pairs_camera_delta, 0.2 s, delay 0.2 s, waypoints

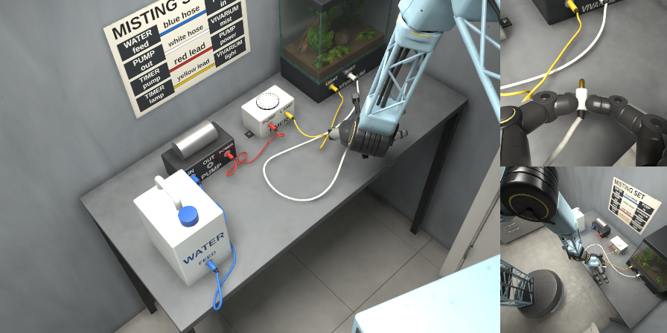R 297 -105 1374, 10 -14 98, 98 -14 -12, 7, tips 0 -18 158, 30 126 155, 0 12 160, -30 126 156. Camera 1106, -8 -63 -78

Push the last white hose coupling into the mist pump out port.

position x=-71 y=+36 z=-35 rotation rx=-1.0 ry=-6.6 rz=-6.1 grip=-7 thumb thumb_x=+0 thumb_y=+12 thumb_z=-8 index index_x=+0 index_y=+0 index_z=+0 middle middle_x=+0 middle_y=-21 middle_z=-14 ring ring_x=+0 ring_y=+0 ring_z=+0
